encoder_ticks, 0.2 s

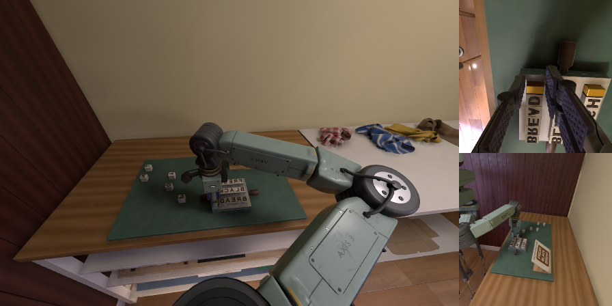R joints 67 100 -73 133 -72 96 -25, 560 8 62, 0 0 -100, 100 5 0, 28. Torso joints 593. Base. Camera 242 -10 515, 78 -9 -62, -11 -99 0
2808,3181,1215,3558,1234,3135,1769,28,593,0,0,2048

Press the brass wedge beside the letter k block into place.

2808,3181,1215,3558,1234,3135,1769,39,593,0,0,2048
